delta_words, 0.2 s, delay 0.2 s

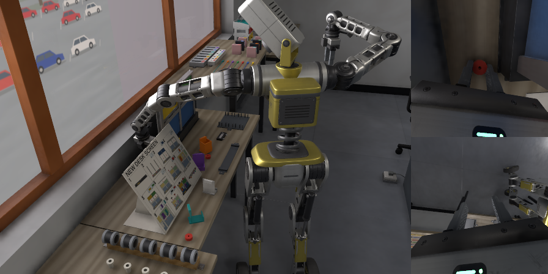R 591 618 1808, 0 100 0, 5 0 -100, 52. L -334 1034 1655, 14 97 21, 84 0 -55, 27. Base. Camera 1055, -2 50 87, 100 4 0

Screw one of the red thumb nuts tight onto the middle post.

R right 0 L left 1 up 34 close 8 B500500500
